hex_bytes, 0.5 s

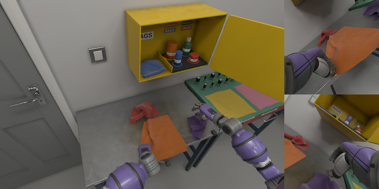R 343 722 575, -25 84 48, -39 -54 74, 30, tips 15 24 124, 21 69 125, 4 69 125, -13 70 122. L 42 809 337, 2 100 1, 18 0 -98, 0, tips 15 -46 122, 21 -50 125, 6 -47 124, -13 -47 122. Base. Camera 824, 1 70 71, 100 -2 0

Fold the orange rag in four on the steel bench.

8EB6CD74C7DE82B81BAFE8008008008008008008008008008008008007FB82E6E78728197DDFFF800800800800800800800800800800800800800800800
